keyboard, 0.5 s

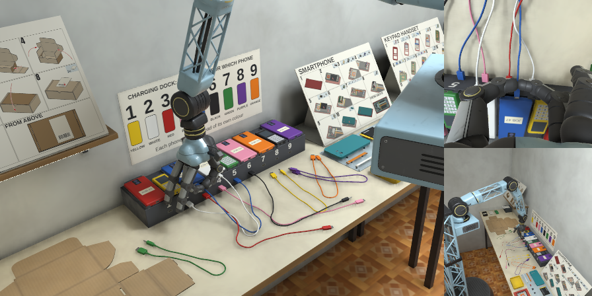R -116 749 1117, 3 100 -4, -75 -1 -66, 0, tips 0 -11 159, 30 108 169, 0 8 161, -30 108 169. Base. Camera 822, -4 48 88, 100 8 0

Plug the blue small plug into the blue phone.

> r1 i1 l1 thumb 0 1 -1 index 0 -3 2 middle 0 -1 -1 ring 0 -2 2
